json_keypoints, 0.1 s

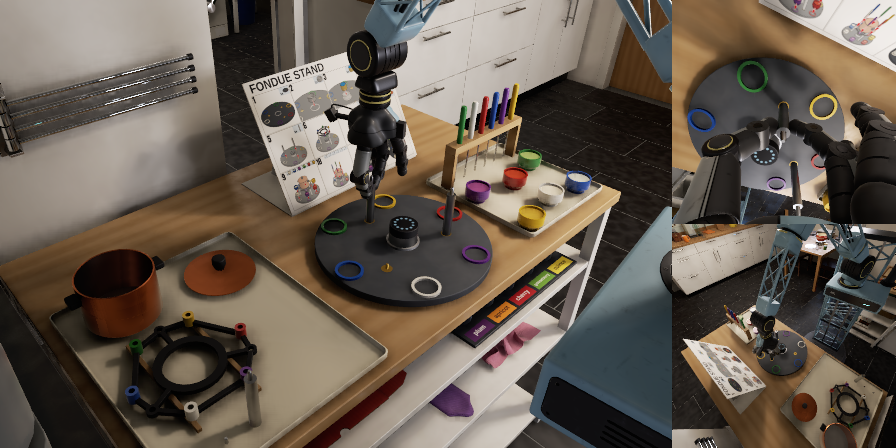R 704 -179 109, 0 0 -100, 24 -97 0, 11, tips 0 -19 176, 30 96 176, 0 15 177, -30 95 176. Camera 71 637 727, 55 -61 -57, -74 -67 0
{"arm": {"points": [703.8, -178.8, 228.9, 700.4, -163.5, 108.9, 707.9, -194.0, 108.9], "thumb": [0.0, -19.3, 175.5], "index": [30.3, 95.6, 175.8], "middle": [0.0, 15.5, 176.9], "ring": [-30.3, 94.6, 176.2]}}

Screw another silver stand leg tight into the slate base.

{"arm": {"points": [701.6, -182.0, 228.7, 704.2, -172.4, 108.7, 699.6, -191.9, 108.7], "thumb": [0.0, -1.2, 168.5], "index": [30.3, 94.2, 176.6], "middle": [0.0, -8.5, 165.9], "ring": [-30.3, 94.2, 176.4]}}
